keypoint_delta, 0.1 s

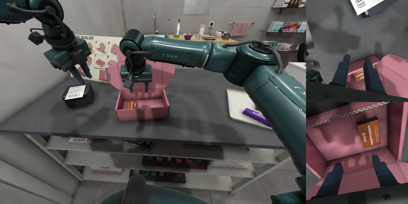R -62 269 420, -3 94 34, -100 -1 -5, 55. L -256 193 384, -3 97 25, 39 -22 89, 26. Camera 393, 0 63 78, 100 0 0

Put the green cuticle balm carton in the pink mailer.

R558502503507499495507501505 L500500500
